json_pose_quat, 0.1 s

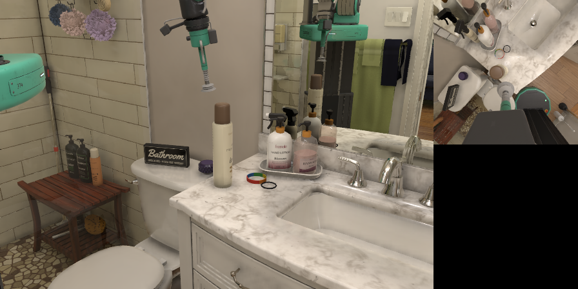R 549 310 320, 15 6 -99, 0 -100 -6, 40. Camera 453 -820 547, 10 94 -33, 99 -11 -1
{"arm": {"position": [0.549, 0.310, 0.320], "rotation": [0.030, -0.997, 0.001, -0.077], "gripper": 0.040}}

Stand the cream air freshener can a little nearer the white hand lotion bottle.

{"arm": {"position": [0.547, 0.311, 0.321]}}
